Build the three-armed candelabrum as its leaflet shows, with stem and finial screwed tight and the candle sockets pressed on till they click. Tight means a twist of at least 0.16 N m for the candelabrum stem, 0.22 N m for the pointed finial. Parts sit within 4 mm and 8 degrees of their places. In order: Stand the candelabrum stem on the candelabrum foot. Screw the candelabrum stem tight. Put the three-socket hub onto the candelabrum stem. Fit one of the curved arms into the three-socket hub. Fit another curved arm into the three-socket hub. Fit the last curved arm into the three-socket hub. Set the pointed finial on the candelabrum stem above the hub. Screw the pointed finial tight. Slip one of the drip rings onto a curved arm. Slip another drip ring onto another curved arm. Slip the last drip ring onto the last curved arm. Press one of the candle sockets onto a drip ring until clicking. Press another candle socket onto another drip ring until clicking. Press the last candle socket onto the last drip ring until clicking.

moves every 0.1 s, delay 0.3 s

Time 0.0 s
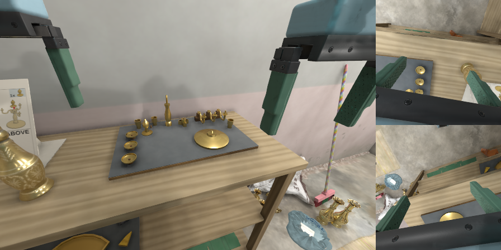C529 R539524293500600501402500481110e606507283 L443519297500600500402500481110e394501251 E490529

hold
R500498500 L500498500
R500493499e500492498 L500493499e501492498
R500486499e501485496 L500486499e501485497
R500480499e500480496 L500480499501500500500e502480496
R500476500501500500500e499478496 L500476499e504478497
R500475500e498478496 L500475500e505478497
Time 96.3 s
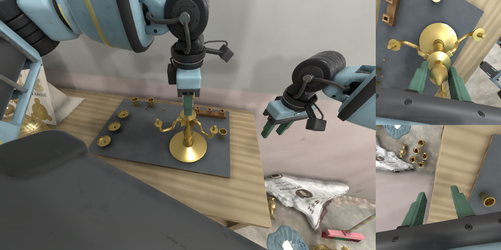C550 R567594321500600500403500477045e607535256 L498570325500600500513500401035e422519327 E526550

L500501500500444500500
L500500500500445500500
L500500500500448500500
L500500500500468501500e501492497
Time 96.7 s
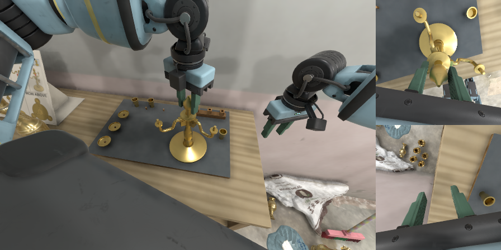C550 R567594322500600500403500477045e607535256 L498570325500600500582500443035e421515325 E526550

L500500500500489500500
hold
L500499500500500500480
hold
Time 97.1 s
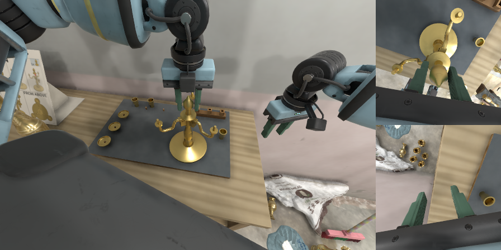C550 R567594321500600500403500477045e607535256 L498570325500600500600500499035e422512324 E526550

L500500500
hold
L500500500500504500500
L500500500500523500500
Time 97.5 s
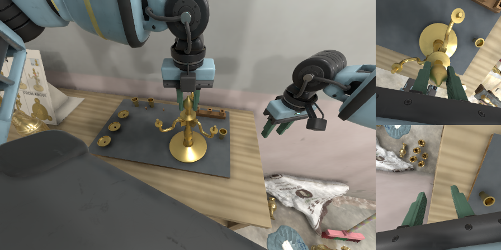C550 R567593321500600500403500477045e607535256 L498570325500600500600500500028e422512324 E526550

L500500500500542500500
L500500500500551500500e501507503
L500500500500554500500
L500500500500554500500
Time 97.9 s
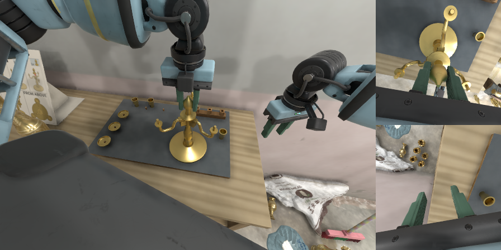C550 R567593321500600500403500477045e607535256 L498570325500600500595500467028e422514325 E526550

L500500500500554500500
L500500500500554500500e499506502
L500500500500553500500
L500500500500553500500
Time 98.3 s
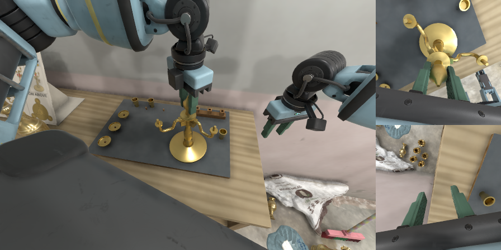C550 R567594322500600500403500477045e607535256 L498570325500600500551500414028e422517326 E526550

L500500500500554499500
L500500500500554499500e500507502
L500500500500554500500
L500500500500554500500
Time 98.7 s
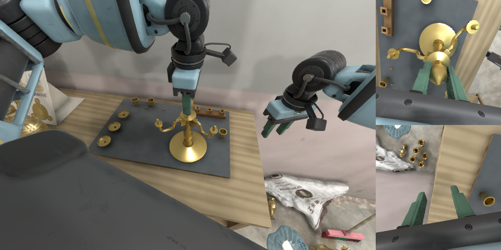C550 R567594321500600500403500477045e607535256 L498570325500600500473500404028e422520327 E526550

L500500500500554500500e500507502
L500500500500554500500
L500500500500554500500
L500500501500554500500e499504501
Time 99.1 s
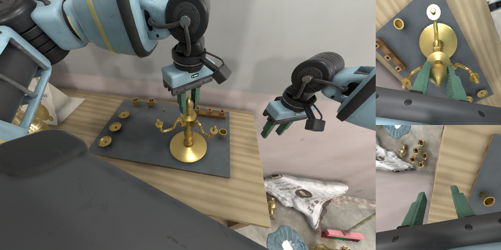C550 R567595322500600500403500477045e607536256 L499571326500600500408500462028e422525328 E526550

L500500500500554500500
L500500500500553500500
L500500500500553500500
L500500500500554500500e501504501
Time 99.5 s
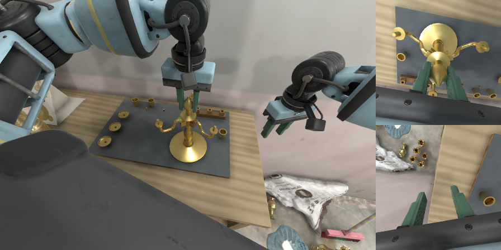C550 R567594322500600500403500477045e607536256 L498571326500600500408500540028e423527329 E526550

L500500500500552500500
L500500500500539500500
L500500500500524500510
L500500500500512500508
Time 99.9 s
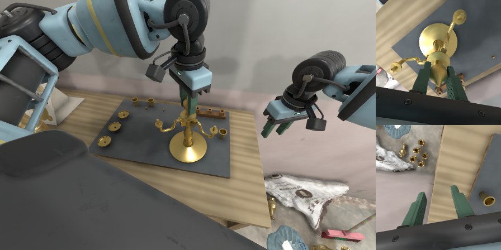C550 R567594321500600500403500477045e607535256 L498570325500600500456500590028e423529329 E526550

hold
hold
L500500500500497500500
L500500500500479500500
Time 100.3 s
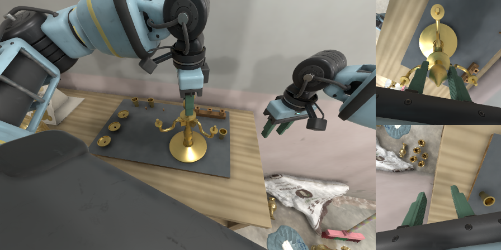C550 R567593321500600500403500477045e607535256 L498570325500600500487500599036e423530330 E526550

L500500500500459500500e499495499
L500500500499450500500
L500500500500448500500e497491498
L500500500500448500500
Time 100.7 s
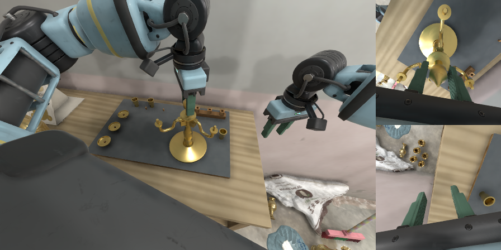C550 R567593321500600500403500477045e607535256 L498570325500600500466500594036e423530330 E526550

L500500500500449500500
L500501500500449500500
L500500500500448500500e498493499
L500500500500448500500
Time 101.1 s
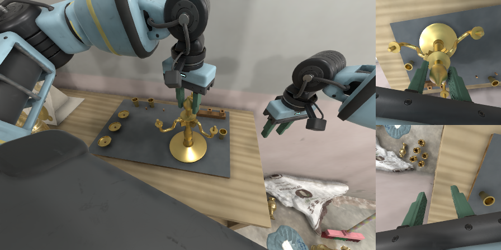C550 R567594322500600500403500477045e607535256 L498571325500600500406500534036e422527329 E526550

L500499500500449500500
L500500500500449500500e500493498
L500500500500448500500
L500500500500449500500
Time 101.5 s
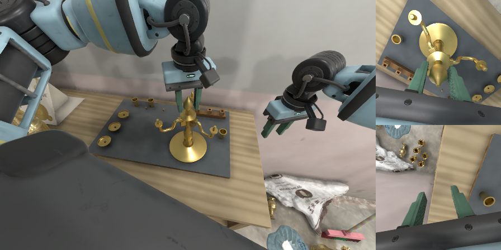C550 R567594322500600500403500477045e607535256 L498571325500600500409500459036e422524328 E526550

L500500500500448500500e498493498
L500500500500448500500
L500500500500449500500e499491497
L500501500500449500500
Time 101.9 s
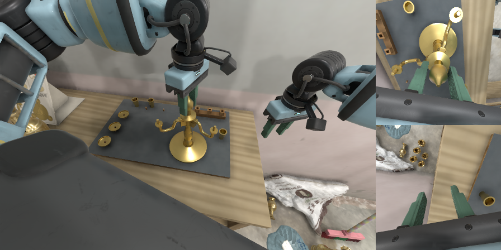C550 R567594322500600500403500477045e607535256 L498571325499600500455500411036e422523328 E526550

L500499500500448500500
L500499500500448500500e500491497
L500500500500448500500
L500500500500448500500
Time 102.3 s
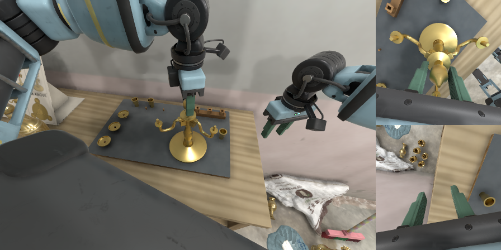C550 R567594321500600500403500477045e607535256 L498570325500600500540500408036e421518326 E526550

L500500500500449500500e500490496
L500500500500449500500
L500499500500449500500
L500500500500448500500e501490496
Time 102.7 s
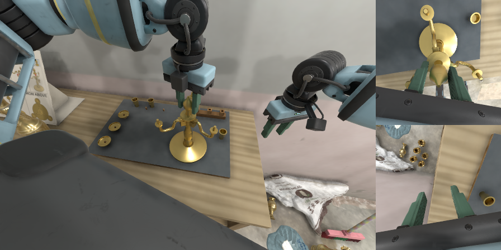C550 R567594321500600500403500477045e607535256 L498571325500600500593500463036e421514325 E526550

L500500500500452501500
L500500500500470501500
hold
hold
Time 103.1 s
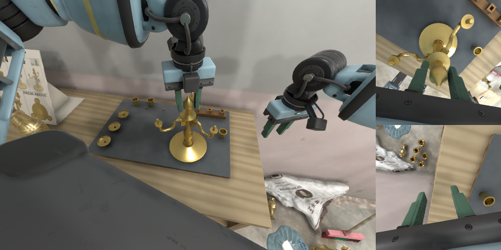C550 R567593321500600500403500477045e607535256 L498570325500600500596500529036e421511324 E526550

L500500500500500499480
hold
hold
hold
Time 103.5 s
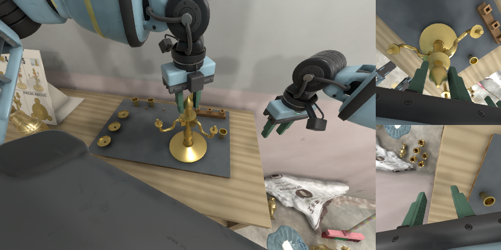C550 R567594321500600500403500477045e607535256 L498570325500600500589500545036e422510323 E526550

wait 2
L500500500500523500500
L500500500500545500500e500507503
L500500500500553500500
L500500500500554500500
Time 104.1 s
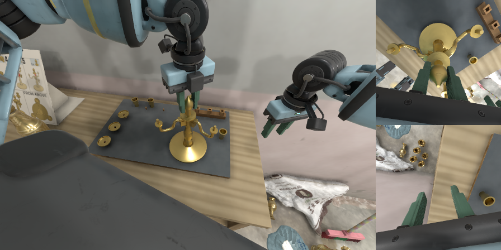C550 R567594321500600500403500477045e607535256 L498570325500600500589500545028e421510323 E526550

L500500500500554500500e501507503
L500500500500554500500
L500500500500554500500
L500500500500554500500
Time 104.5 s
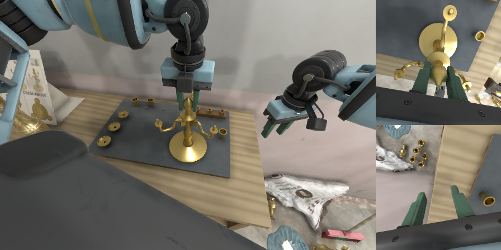C550 R567593321500600500403500477045e607535256 L498571325500600500597500474028e421514325 E526550

L500500500500554500500e499506502
L500500500500554499500
L500500500500554499500
L500500500500554499500
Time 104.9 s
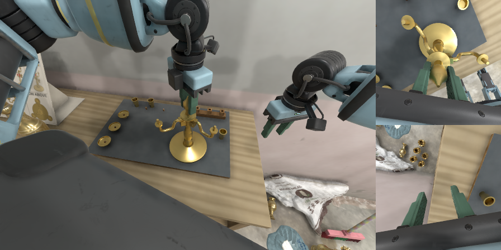C550 R567594322500600500403500477045e607535256 L498571325500600500539500408028e422518326 E526550

L500500500500554499500e500507502
L500500500500554499500
L500500500500554499500
L500500500500554499500e500505501
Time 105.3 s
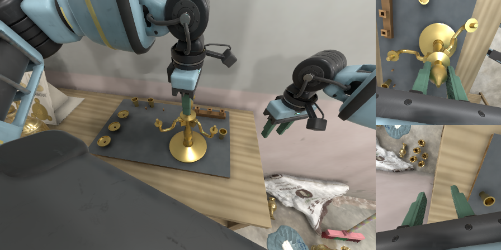C550 R567593321500600500403500477045e607535256 L498571325500600500469500405028e422521327 E526550

L500500501500554499500
L500500500500554499500
L500500500500554499500
L500500501500554499500e501505501
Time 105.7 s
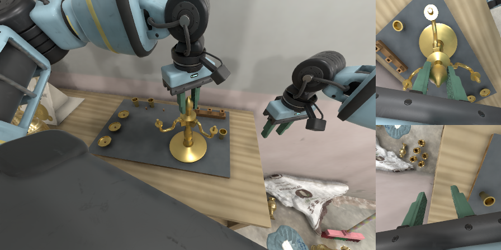C550 R567594322500600500403500477045e607535256 L498571325500600500410500457028e422524328 E526550

L500500500500554499500
L500500500500552499500
L500500501500546500500
L500500500500538500500
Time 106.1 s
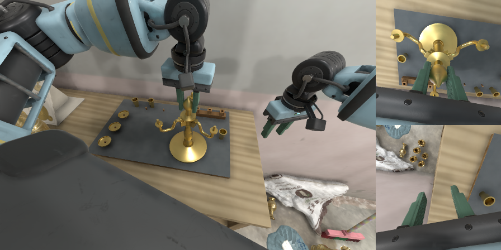C550 R567594322500600500403500477045e607535256 L498571325500600500407500535028e422527329 E526550

L500500500500527499500e499502500
L500500500500519500500
L500500500500511500500
hold
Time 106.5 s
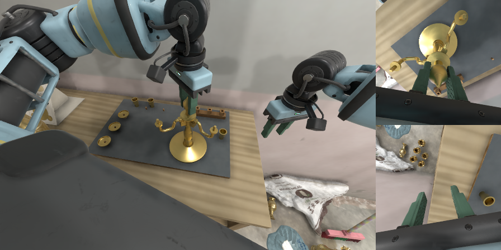C550 R567594322500600500403500477045e607535256 L498571325500600500450500587028e423530330 E526550

hold
L500500500500502500512
hold
hold
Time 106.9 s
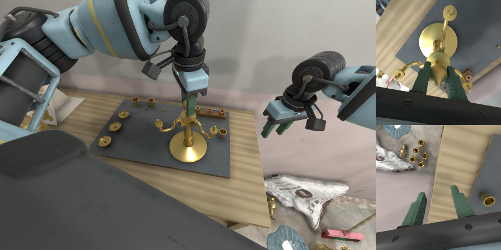C550 R567594322500600500403500477045e607536256 L498571326500600500465500594028e423530330 E526550

L500500500
L500499500
L500494500
L500487500
L497476501
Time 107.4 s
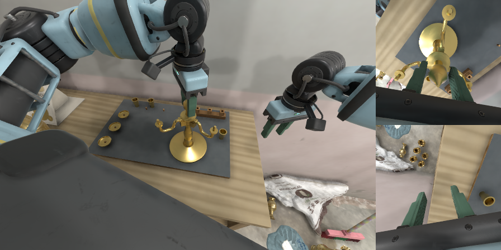C550 R567594322500600500403500477045e607536256 L498571326500600500467500594040e423531330 E526550

L492469503500499500500
L480472507500498500500e483487494
L468482512500496500500
L459496517500492500500
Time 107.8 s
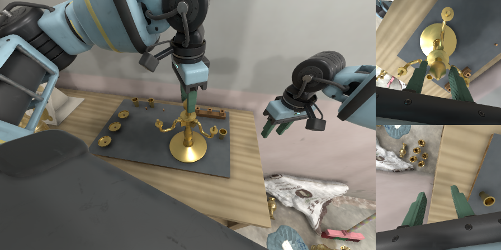C550 R567594322500600500403500477045e607536256 L498565326500600500467500594040e423528329 E526550

L455509520499489500522
L456516521500487500500
L458521521500487501500
L459524522500486501500
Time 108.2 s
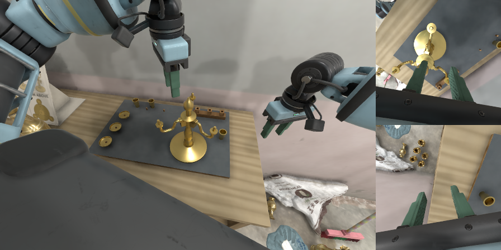C550 R567595322500600500403500477045e607536256 L486559331500600500460500592040e412527327 E526550

L459525523500486500500
L461526522500486500500
L462528522500486500500
L463529522500486500500
